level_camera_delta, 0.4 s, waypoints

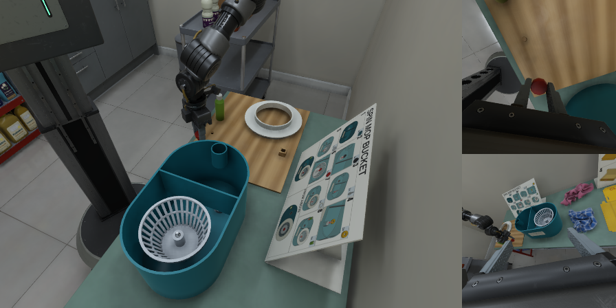R -465 245 262, 83 55 4, -15 30 -94, 110. L -106 622 665, 0 100 1, 53 0 -85, 30. Base. Camera 705, 0 74 68, 100 0 0

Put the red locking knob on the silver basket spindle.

R500500500 L498397442500449500496 B500500500
